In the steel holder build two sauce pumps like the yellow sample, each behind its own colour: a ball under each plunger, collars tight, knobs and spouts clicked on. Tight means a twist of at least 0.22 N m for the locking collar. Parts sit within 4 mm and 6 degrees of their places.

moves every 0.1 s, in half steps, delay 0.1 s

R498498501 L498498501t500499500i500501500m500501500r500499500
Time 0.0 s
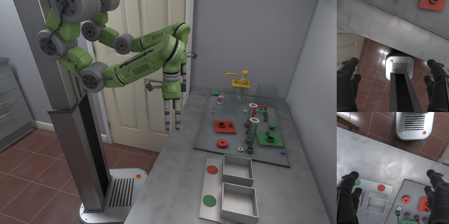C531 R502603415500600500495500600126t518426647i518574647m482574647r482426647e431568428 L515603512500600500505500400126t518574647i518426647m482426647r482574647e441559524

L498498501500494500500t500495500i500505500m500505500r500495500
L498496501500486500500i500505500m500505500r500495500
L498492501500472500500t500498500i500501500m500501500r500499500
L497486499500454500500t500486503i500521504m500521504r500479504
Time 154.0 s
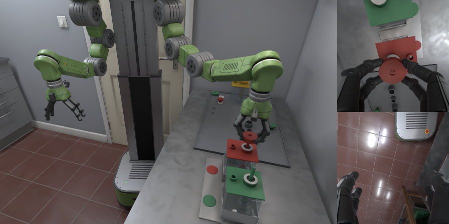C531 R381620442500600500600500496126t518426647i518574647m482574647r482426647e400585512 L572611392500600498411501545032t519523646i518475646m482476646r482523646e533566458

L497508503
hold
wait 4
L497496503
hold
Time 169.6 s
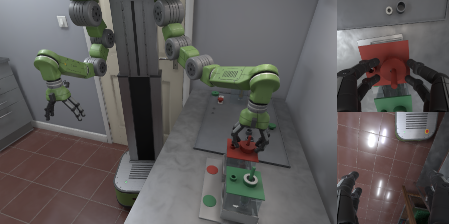C531 R381620442500600500600500496126t518426647i518574647m482574647r482426647e400586512 L572621392500600500595500470051t518534647i518466647m482467647r482533647e533569458

L499498503500378500500
L499498503500378500500
L499498503500378500500
L499496503500378500500
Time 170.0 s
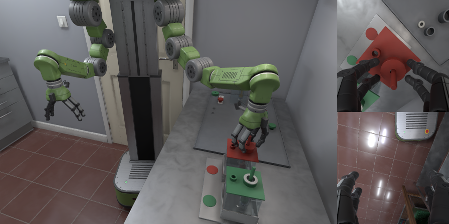C531 R381620442500600500600500496126t518426647i518574647m482574647r482426647e400586512 L572620393500600500590500544051t518534647i518466647m482467647r482533647e533572458

L498496501500378500500
L497498503500376500500
L497498503500380500500
L499502503500394500500
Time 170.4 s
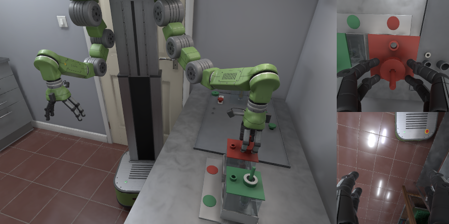C531 R381620442500600500600500496126t518426647i518574647m482574647r482426647e400586512 L572620393500600500513500599051t518534647i518466647m482467647r482533647e533573457

L499508503500416500500
L499506503500450500500
hold
hold
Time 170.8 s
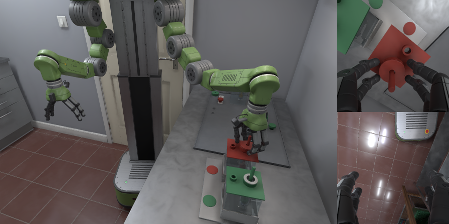C531 R381620442500600500600500496126t518426647i518574647m482574647r482426647e400586512 L572622393500600500464500593051t518534647i518466647m482467647r482533647e533575457

hold
Lt500494500i500506500m500506500r500494500
Lt500489500i500512500m500511500r500489500
Lt500488500i500513500m500512500r500488500
Lt500498499i500503499m500503499r500497499
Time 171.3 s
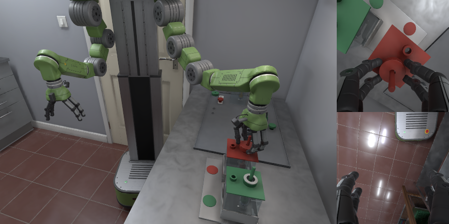C531 R381620442500600500600500496126t518426647i518574647m482574647r482426647e400586512 L572622393500600500464500593037t518526647i518473647m482473647r482527647e533575457

Lt500490496i500516494m500517494r500484494
Lt500479491i500531486m500531486r500469486
Lt500474488i500538481m500538481r500463481
Lt500475489i500536482m500536483r500464482
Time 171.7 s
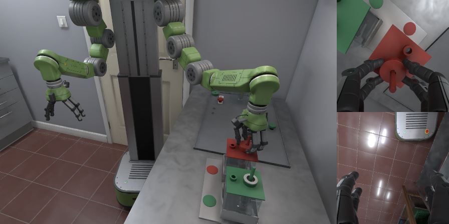C531 R381620442500600500600500496126t518426647i518574647m482574647r482426647e400586512 L572622393500600500464500593032t519524646i518476646m482476645r482524646e533575457

Li500535483r500464483
hold
L496498502500516500500
L498502501500546500500t499477490
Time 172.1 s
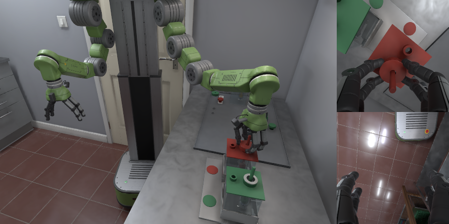C531 R381620442500600500600500496126t518426647i518574647m482574647r482426647e400586512 L572622393500600500464500593031t519523645i518476646m482476645r482524645e533575457

L499504503500580500500
L499502503500604500500
L499502503500616500500
L499502503500622500500
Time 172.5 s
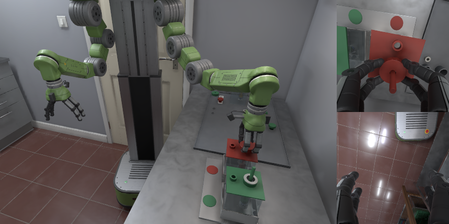C531 R381620442500600500600500496126t518426647i518574647m482574647r482426647e400586512 L572622392500600500513500599031t519523645i518476646m482476645r482524645e533574457

L500502504500622500500
L500502504500622500500
L499502503502622499500
L499502503502624499500
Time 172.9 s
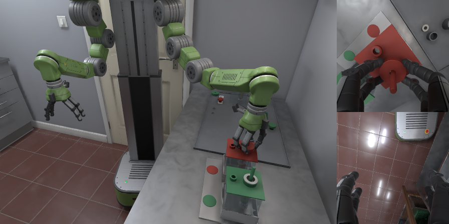C531 R381620442500600500600500496126t518426647i518574647m482574647r482426647e400586512 L572622392500600500589500545031t519523645i518476646m482476645r482524645e533573458

L500502504500624500500
L500502504500622500500
L500502504500622500500
L499502503500622500500
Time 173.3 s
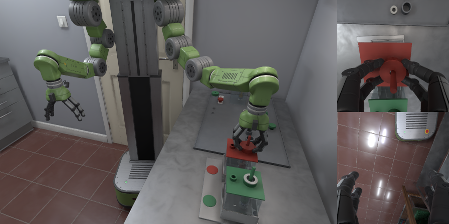C531 R381620442500600500600500496126t518426647i518574647m482574647r482426647e400586512 L572622392500600500592500461031t519523645i518476646m482476645r482524645e533571458

L500502504500624500500
L500502504500624500500
L500502504500622500500
L499502503500622500500
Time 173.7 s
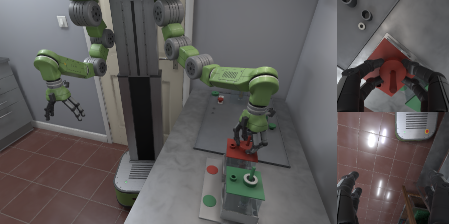C531 R381620442500600500600500496126t518426647i518574647m482574647r482426647e400586512 L572622392500600500529500404031t519523645i518476645m482476645r482524645e532568458

L499502503500622500500
L500502504500622500500
L500502504500614500500
L499502503500598500500i501535483m501535484r501465484
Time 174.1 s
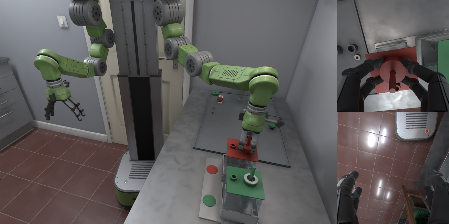C531 R381620442500600500600500496126t518426647i518574647m482574647r482426647e400586512 L572623393500600500446500416031t519523645i518476645m482476645r482524645e532566458

L499502503500568500500i501535483m501535484r501465484
L499502503500534500500i501536483m501535484r501465484
Li501536483m501535484r501465484
Li501535483m501535484r501465484
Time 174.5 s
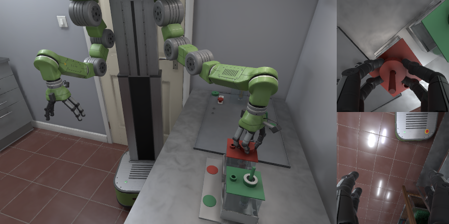C531 R381620442500600500600500496126t518426647i518574647m482574647r482426647e400586512 L572623393500600500417500445031t519523645i518476645m482476645r482524645e532564458

Li501536483m501535484r501465484
Lt499488496i501519493m501519493r501481493
Lt500501500i500501500m500501500r500499500
Li500499500m500499500r500501500
Lt500501500i500499500m500499500r500501500
L499502503t500501500i500499500m500499500r500501500
Lt500502500i500498500m500498500r500501500
Lt500506500i500493500m500494500r500506500
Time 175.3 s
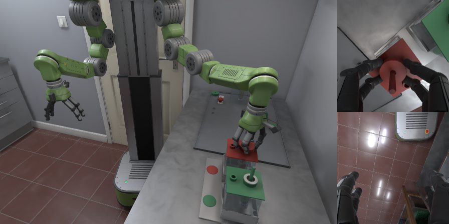C531 R381620442500600500600500496126t518426647i518574647m482574647r482426647e400586512 L572623393500600500417500445037t519526645i518474646m482474646r482527645e532564458

Lt499508501i500492501m500492501r500507501
Lt499506501i500494501m500495501
Lt499502501i500498501r500502501
L499492503500482500500
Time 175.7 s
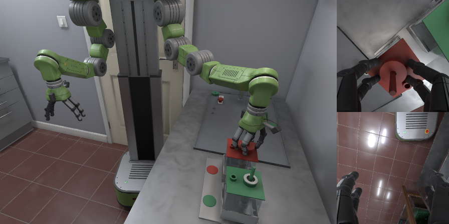C531 R381620442500600500600500496126t518426647i518574647m482574647r482426647e400586512 L573623393500600500417500444052t519534646i518466647m482467646r482533646e532564458

L499488503499452498500i500501500
L499488503499422498500
Re499502498 L496492502500398500500e501502497
L498496501500386500500
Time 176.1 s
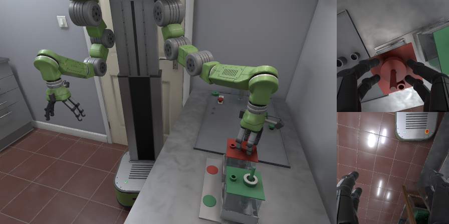C531 R381620442500600500600500496126t518426647i518574647m482574647r482426647e400586512 L573622393500600500445500417051t518534646i518466647m482467647r482533647e532565459

L498496501500380500500
L499498503500378500500
L499498503500378500500
L499498503500380500500
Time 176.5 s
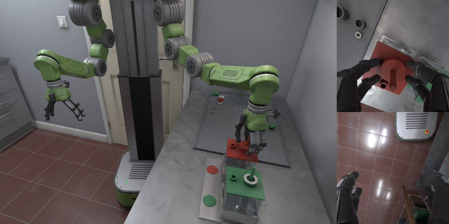C531 R381620442500600500600500496126t518426647i518574647m482574647r482426647e400586512 L573621393500600500527500404051t518534646i518466647m482467647r482533647e532567458

L499496503500380500500
L497496503500380500500
L497498503500380500500
L498498501500380500500
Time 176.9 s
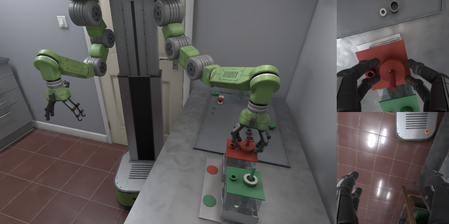C531 R381620442500600500600500496126t518426647i518574647m482574647r482426647e400586512 L572621393500600500590501457051t518534646i518466647m482467647r482533647e533569458

L498496501500378500500
L499496503500380500500
L499498503500380500500
L499496503500380500500
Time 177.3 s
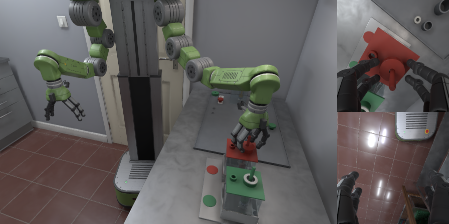C531 R381620442500600500600500496126t518426647i518574647m482574647r482426647e400586512 L573621393500600500592500540051t518534646i518467647m482467647r482533647e533572458

L497496503500378500500
L499500503500388500500
L498506501500404500500
L498508501500434500500
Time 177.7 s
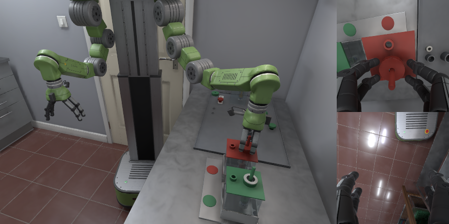C531 R381620442500600500600500496126t518426647i518574647m482574647r482426647e400586512 L573621393500600500541500591051t518534646i518467647m482467647r482533647e533573457

L497504503500468500500
hold
hold
hold
Lt500495500i500506500m500505500r500494500
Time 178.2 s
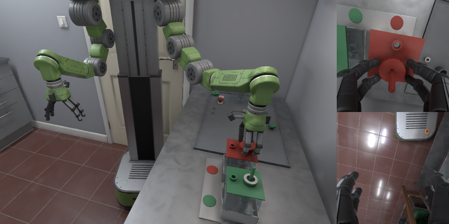C531 R381620442500600500600500496126t518426647i518574647m482574647r482426647e400586512 L573622393500600500512500599051t518534646i518467647m482467647r482533647e533574457

Lt500489500i500512500m500511500r500489500
Lt500488500i500513500m500512500r500488500
Lt500498500i500502499m500501500r500499500
Lt500493497i500512495m500509496r500490496
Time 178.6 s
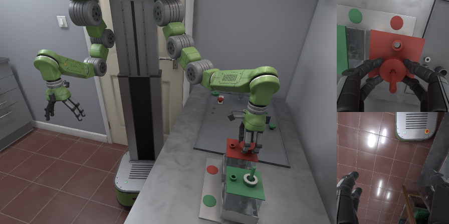C531 R381620442500600500600500496126t518426647i518574647m482574647r482426647e400586512 L572622393500600500512500599037t518526647i518474648m482474647r482525647e533574457

Lt500486494i500523491m500521492r500479492
Lt500481492i500529488m500527489r500473488
Lt500482494i500527490m500524491r500475490
Lt500483494
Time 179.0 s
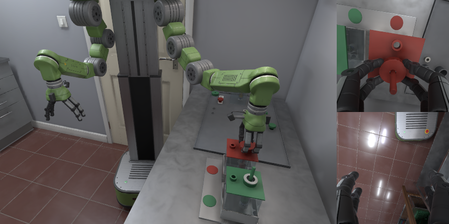C531 R381620442500600500600500496126t518426647i518574647m482574647r482426647e400586512 L573623393500600500512500599033t519525646i518475646m482476645r482523645e533574457

hold
L498498501500516500500
L498502501500546500500
L499504503500580500500
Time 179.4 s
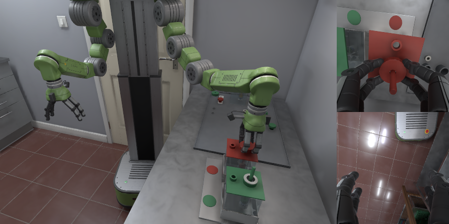C531 R381620442500600500600500496126t518426647i518574647m482574647r482426647e400586512 L573623393499600500516500599033t519525646i518475646m482476645r482523645e533574457

L499502503500604500500
L499502503500618500500t499481493i500530488m500528489r500472489
L499502503500622500500t499478491i500534485m500531486r500469486
L500502504500624500500t500475489i500537482m500535483r500465483
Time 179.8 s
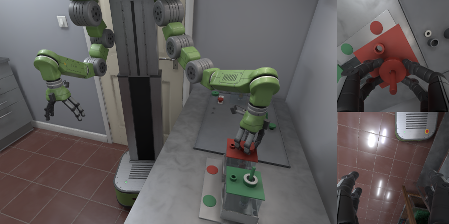C531 R381620442500600500600500496126t518426647i518574647m482574647r482426647e400586512 L573623392500600500581500558033t519524645i518475646m482476645r482523645e533573457

L500502504500624500500
L500502504500624500500t500476490m500535484r500466484
L500502504500622500500
L500502504500622500500
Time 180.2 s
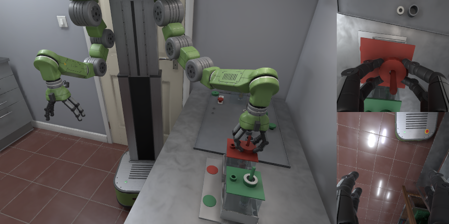C531 R381620442500600500600500496126t518426647i518574647m482574647r482426647e400586512 L573623392500600500599500486032t519524645i518475646m482476645r482523645e533571458

L500502504500622500500
L500502504502624499500
L500502504502622499500
L502502504500622500500
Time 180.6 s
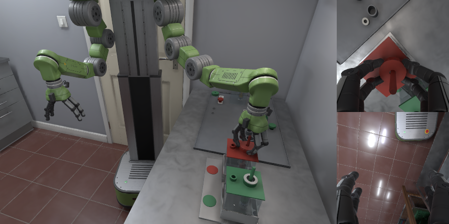C531 R381620442500600500600500496126t518426647i518574647m482574647r482426647e400586512 L572623393500600501543501410032t519524645i518475646m482476645r482523645e532569458

L502502504500622500500
L502502504500616500500
L499502503500598500500
L501502502500568500500
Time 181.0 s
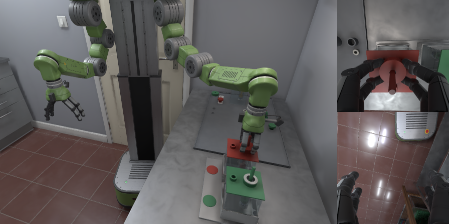C531 R381620442500600500600500496126t518426647i518574647m482574647r482426647e400586512 L572623393500600500471500404032t519524645i518475646m482476645r482523645e532567458

L501502502500534500500
hold
hold
L501502502499538498500
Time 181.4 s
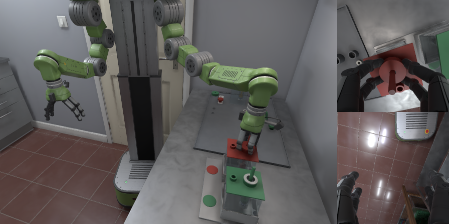C531 R381620442500600500600500496126t518426647i518574647m482574647r482426647e400586512 L572623393500600500442500418032t519524645i518475646m482476645r482523645e532566458

L501502502499570498500
L501502502500556500500
L501502502500524500500t498476490i501537482m501534484r501466483
Li501537482m501533484r501465483
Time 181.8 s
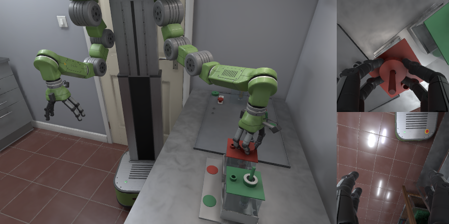C531 R381620442500600500600500496126t518426647i518574647m482574647r482426647e400586512 L572623393500600500420500440032t520524645i518475646m482477645r482523645e532565459

Li501537482m501533484r501465483
Li501537482m501533484r501465483
L502502504502512499500t499476490i501537482m501533484r501465483
L502502504502526499500i501537482m501533484r501465483
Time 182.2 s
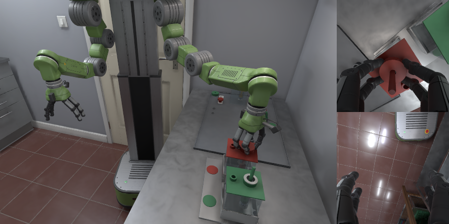C531 R381620442500600500600500496126t518426647i518574647m482574647r482426647e400586512 L572623392500600499418500442032t519524645i518475646m482477645r482523645e532565459

L502502504500526500500i501537482m501533484r501465483
L502502504499516498500i502537482m502533484r502465483
Li502537482m502533484r502465483
Li502537482m502532485r502465483
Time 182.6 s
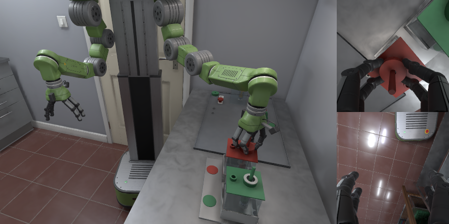C531 R381620442500600500600500496126t518426647i518574647m482574647r482426647e400586512 L572623393500600500412500452032t520524645i518475646m482478645r482523645e532565459

L502502504500504500500t498477491i502536483m502531486r502466484
Lt499489496i501518494m501516495r501483494
Lt500501500i500500501m500500501r500499500
Li500499500m500499500r500501500
Lt500501500i500499500m500498500
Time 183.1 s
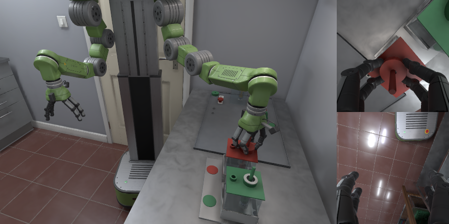C531 R381620442500600500600500496126t518426647i518574647m482574647r482426647e400586512 L572623393500600499412500452034t520525645i518475646m482478645r482525645e532565459

Lt500501500i500498500m500498500r500500499
L501500502t500502500i500497500m500497500r500501500
Lt499506500i500494500m500492500r500505500
Lt498508501m500492501r500506501
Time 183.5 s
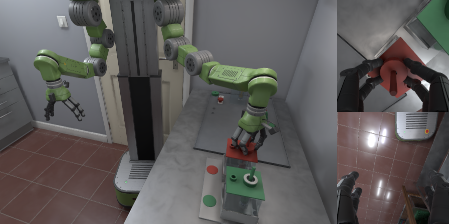C531 R381620442500600500600500496126t518426647i518574647m482574647r482426647e400586512 L572624393500600500411500454039t520528645i518472646m482475645r482528645e532565459

L499498503t498505501i500496500r500506501
Lt499501501r500506501
L496494502r500505501
L496486502
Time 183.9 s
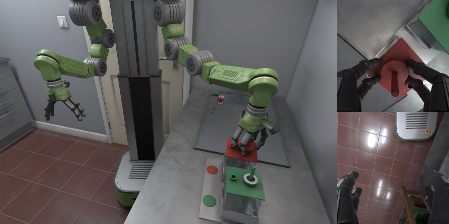C531 R382620442500600500600500496126t518426647i518574647m482574647r482426647e400586512 L573624393501600500411500454051t518534646i518467646m482467646r482533646e532565459

L497470503
L497454503r500501500
L499444503r500498500
L499440503r500497500
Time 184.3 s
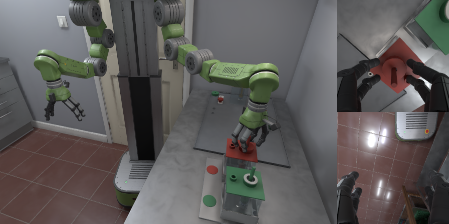C531 R381620442500600500600500496126t518426647i518574647m482574647r482426647e400586512 L573620393501600500411500454050t518533647i518467646m482467646r482536647e532563459

L499450503
L499466503
L498482501
L498490501
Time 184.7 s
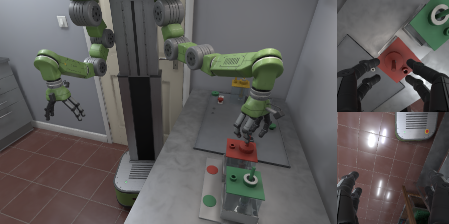C531 R381620442500600500600500496126t518426647i518574647m482574647r482426647e400586512 L573609393501600499411500454050t518533647i518467646m482467646r482534647e532558458

hold
hold
L499496503500498500500i500499500m500499500
L499488503500490500500t500501500
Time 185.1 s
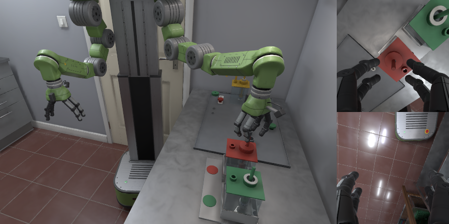C531 R381620442500600500600500496126t518426647i518574647m482574647r482426647e400586512 L573608393501600500411500454050t518533647i518467646m482467646r482534647e532557458

L499480507500480500500
L496472521500460500500
L495472542500440500500
L493484569500422500500
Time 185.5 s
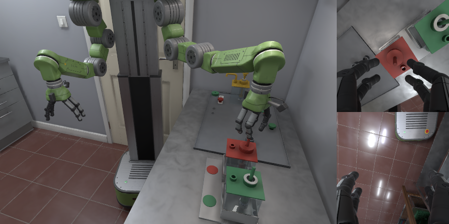C531 R381620442500600500600500496126t518426647i518574647m482574647r482426647e400586512 L573605394501600500419500441052t518534647i518466646m482466646r482534647e532557459

L491502594500410500500
L491512607501404502500
L490516610501404502500
L491524607503404501500
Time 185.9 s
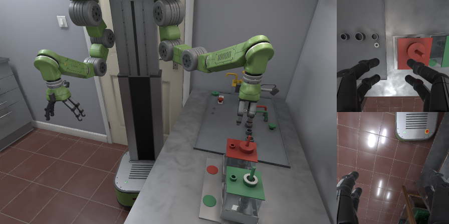C531 R381620442500600500600500496126t518426647i518574647m482574647r482426647e400586512 L572604411501600499467499405052t518534647i518466646m482466646r482534647e528564471

L491532603503404501500
L491540598503406501500
L492546595503406501500
L493554593501404502500
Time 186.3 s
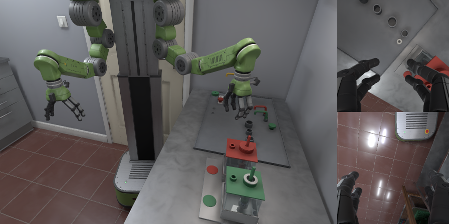C531 R381620442500600500600500496126t518426647i518574647m482574647r482426647e400586512 L571610432501600499534499406052t518534647i518466646m482466646r482534647e522574486

L493562591501404502500
L492566589501404502500
L493566587503404501500
L494566584503406501500
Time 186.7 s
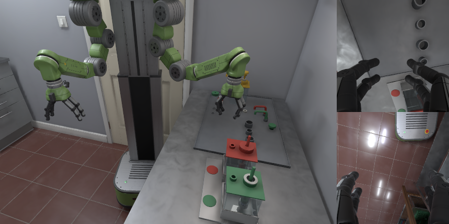C531 R381620442500600500600500496126t518426647i518574647m482574647r482426647e400586512 L569623452500600499590500457052t518534647i518466646m482466646r482534647e515587498

L494568579501408502500
L495566562500416500500
L496562539502428499500
L497550519502448499500
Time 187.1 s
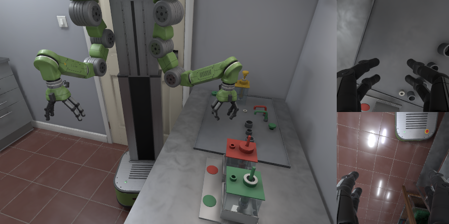C531 R381620442500600500600500496126t518426647i518574647m482574647r482426647e400586512 L569637467500600499598500518052t518534647i518466646m482466646r482534647e508598506

L500534509500466500500
L499516503500484500500
hold
hold
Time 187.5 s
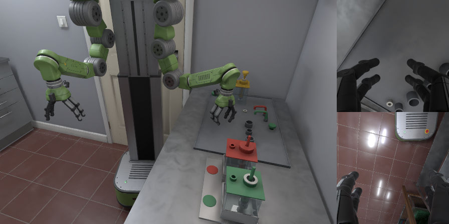C531 R381620442500600500600500496126t518426647i518574647m482574647r482426647e400586512 L569643468500600500592500538052t518534647i518466646m482466646r482534647e506602508

L499498503500500500500
B500500501
B500499508
B499498521
B498497536
